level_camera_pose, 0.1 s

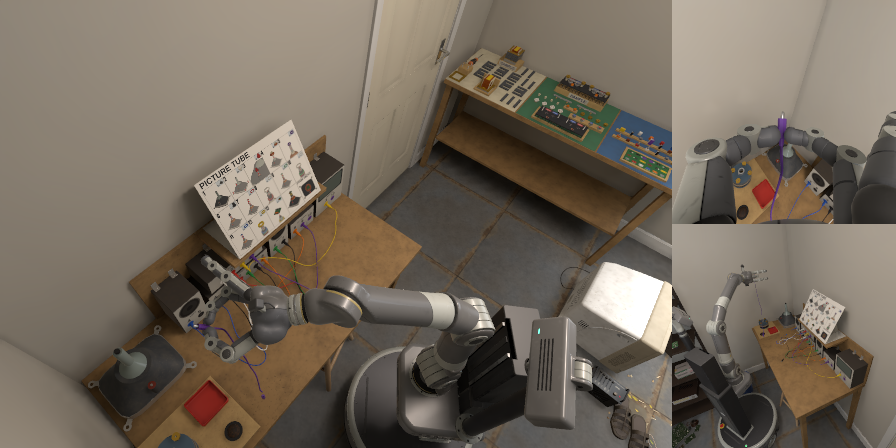R -206 769 297, -96 26 -10, -14 -14 98, 4, tips 0 -17 158, 30 126 155, 0 10 161, -30 125 156. Camera 1460, 6 81 59, 100 -7 0
R449692324404526490486486598004t500500500i500500500m500500500r500500500

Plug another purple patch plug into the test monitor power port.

R449692324404526490486486598000t500523484m500466472
